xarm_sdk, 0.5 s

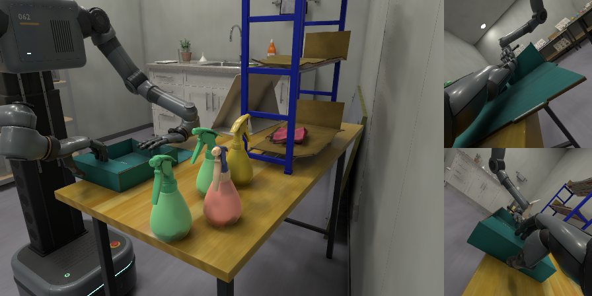R 446 -122 59, -3 47 -88, 2 88 47, 53, tips 17 13 124, 27 82 124, 6 82 124, -16 81 121. L 443 145 -22, 1 -60 -80, -3 80 -60, 28, tips 59 -103 73, 33 -144 96, 6 -153 102, -22 -144 97. Base. Camera 1250 -613 413, -53 78 -34, 83 56 -1
right.set_servo_cartesian([446.3, -122.1, 59.1, 152.0, -1.7, 179.8])
right.set_gripper_position(467)
right.move_thumb(16.9, 12.7, 123.7)
right.move_index(26.7, 81.9, 124.5)
right.move_middle(5.6, 82.0, 124.3)
right.move_ring(-15.7, 81.4, 120.9)
left.set_servo_cartesian([443.0, 145.0, -22.3, -143.1, -0.6, -177.9])
left.set_gripper_position(252)
left.move_thumb(58.7, -103.2, 73.3)
left.move_index(33.4, -143.6, 95.5)
left.move_middle(5.6, -152.8, 101.5)
left.move_ring(-21.8, -144.0, 97.2)
base.move(0.0, 0.0, 0.0)

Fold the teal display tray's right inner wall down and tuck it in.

right.set_servo_cartesian([446.4, -123.3, 48.6, 159.1, -1.9, 180.1])
right.set_gripper_position(470)
right.move_thumb(17.0, 12.1, 123.8)
right.move_index(26.9, 81.0, 124.5)
right.move_middle(5.6, 82.3, 125.0)
right.move_ring(-16.1, 81.2, 120.9)
left.set_servo_cartesian([443.0, 145.0, -26.9, -143.9, -0.6, -177.7])
left.set_gripper_position(226)
left.move_thumb(57.2, -103.3, 74.0)
left.move_index(32.4, -138.2, 101.1)
left.move_middle(5.6, -152.9, 101.4)
left.move_ring(-22.0, -141.7, 99.7)
